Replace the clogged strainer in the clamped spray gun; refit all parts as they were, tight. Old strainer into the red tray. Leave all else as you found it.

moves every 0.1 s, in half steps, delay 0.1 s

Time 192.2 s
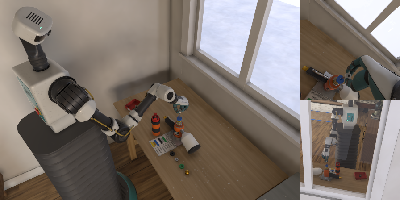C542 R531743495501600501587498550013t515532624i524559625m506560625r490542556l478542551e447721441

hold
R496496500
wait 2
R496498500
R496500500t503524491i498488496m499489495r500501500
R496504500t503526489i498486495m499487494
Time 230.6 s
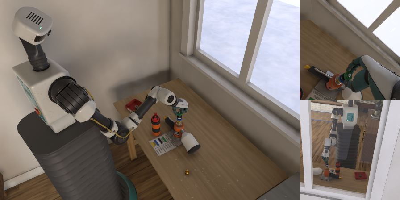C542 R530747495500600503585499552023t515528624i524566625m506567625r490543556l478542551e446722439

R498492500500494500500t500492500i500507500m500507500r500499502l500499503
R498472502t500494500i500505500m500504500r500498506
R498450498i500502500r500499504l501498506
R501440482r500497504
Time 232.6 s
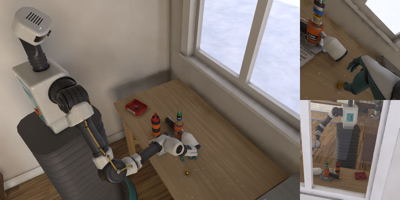C542 R537777433500600501586500551038t515520624i524573625m506574625r490540566l478540560e448712380

R501564484
R500538496500502498500
R498516500
R500500502
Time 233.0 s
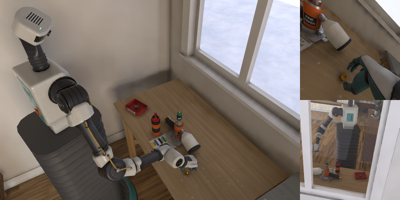C542 R537791428500600500587500550038t515520624i524573625m506574625r490540566l478540560e447716385

hold
hold
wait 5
R500516504
R500534506
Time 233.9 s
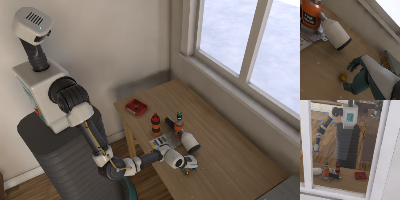C542 R537792428500600500587500549038t515520624i524573625m506574625r490540566l478540560e447716386

R498542506
R500536504
R498522502
hold
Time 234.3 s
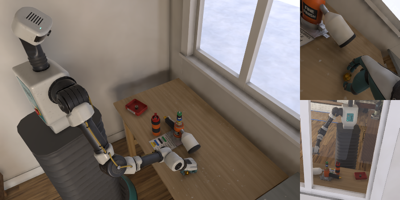C542 R537799429500600500587500549038t515520624i524573625m506574625r490540566l478540560e447718392

hold
hold
hold
Rt500512500i500488500m500488500
hold
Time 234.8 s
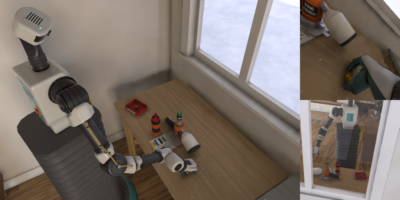C542 R537800429500600500587500549038t515520624i524573625m506573625r490540566l478540560e447719393

Rt500512500i500489500m500489500
Rt500502500m500498500
Rt501507498i499497499m500497498r500500499l501500499
Rt502515495i498494497m500493496r500500497l500500497
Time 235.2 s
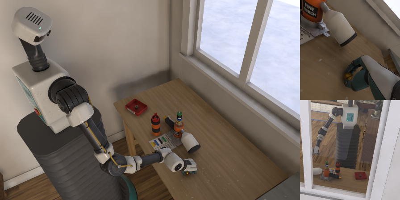C542 R537800428500600500587500549019t515528625i524561626m506563626r490540566l478540560e447719393

Rt502522492i498492496m500490495l501500497
Rr500500497
R500496502t501515496i499493498m499492497r500500497l501501498
R500492502t501514496l500500498
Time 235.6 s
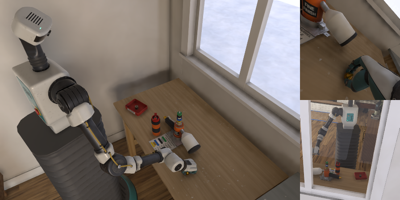C542 R537800428500600500587500549017t515530624i523561625m507563625r490540563l479540557e447719393

R500484502r500500497l500500498
R500474500l500500498
R498452508500486500500r500501497l500501498
R497424520500464500500
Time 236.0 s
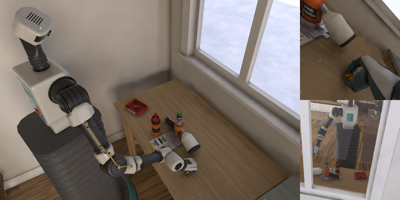C542 R537798429500600500587500549017t515530624i524561625m506563625r490540559l479540554e447718391

R494402540500446500500t501515496m500491497l500501498
R492394558500436500500t501518494i499492497m500490496r499501498
R491398570500432502500t501520493i499491497
R493400578500430502500t501521493m500489495r500501499
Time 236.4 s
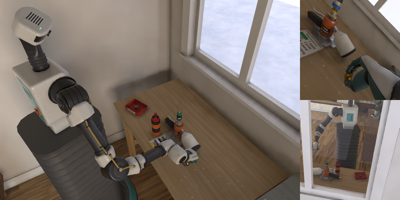C542 R536782435501600500568500574017t515530624i524561625m506563625r490541557l478541552e452711382

R493404584500432502500r500502499
R491408588500432500500
R490410590500432500500
R490412592502432500500
